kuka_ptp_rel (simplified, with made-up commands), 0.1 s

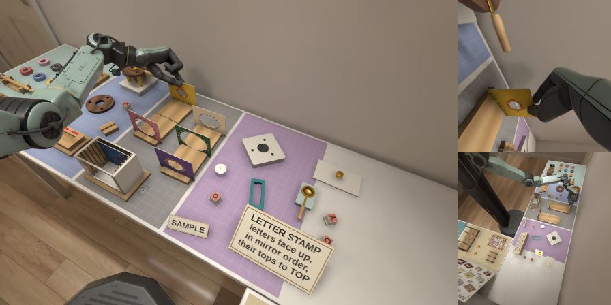R joints -8 48 46 -65 -71 25, 835 -105 114, -12 -76 -64, 92 -32 21, 0, tips 20 45 148, 23 61 150, 8 52 84, -13 49 75. Torso joints 601. Base. Camera 155 -409 619, 61 9 -78, 20 -98 5

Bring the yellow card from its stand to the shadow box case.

PTP_REL {A1 -0.05, A2 -0.22, A3 3.54, A4 0.87, A5 -1.52, A6 -3.07}
SET_middle({middle_x 0.0, middle_y 0.0, middle_z -1.2})
SET_ring({ring_x 0.0, ring_y 0.5, ring_z -1.8})
